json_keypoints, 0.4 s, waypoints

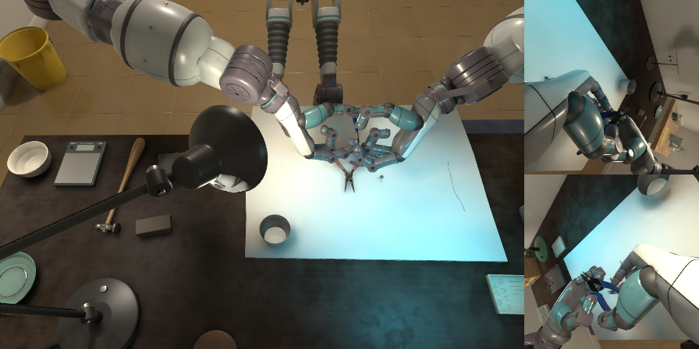R 660 60 148, -19 96 -21, 56 -7 -83, 41, tips 22 14 153, 21 95 155, 9 54 93. L 685 62 169, -2 -100 -1, -57 0 82, 18, tips 24 -31 133, 26 -84 135, 9 -56 79. Camera 1100 -86 741, -50 -5 -87, -3 100 -5
{"right": {"points": [682.9, -54.6, 173.4, 643.0, 62.5, 173.5, 676.9, 58.4, 123.3], "thumb": [21.6, 13.6, 153.4], "index": [21.4, 95.1, 154.9], "middle": [8.5, 54.2, 93.1]}, "left": {"points": [686.6, 182.1, 170.0, 673.9, 62.2, 184.9, 695.7, 62.1, 153.9], "thumb": [23.8, -31.4, 133.4], "index": [25.9, -83.8, 134.7], "middle": [8.8, -55.5, 79.1]}}

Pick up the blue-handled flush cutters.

{"right": {"points": [682.8, -54.6, 173.5, 648.1, 62.0, 166.1, 671.7, 59.1, 131.2], "thumb": [21.5, 19.7, 153.4], "index": [21.4, 92.2, 153.9], "middle": [8.6, 54.2, 86.7]}, "left": {"points": [686.6, 182.1, 170.0, 678.5, 62.2, 178.3, 691.0, 62.1, 160.4], "thumb": [24.6, -35.1, 132.5], "index": [25.8, -80.0, 133.7], "middle": [8.8, -55.5, 79.0]}}
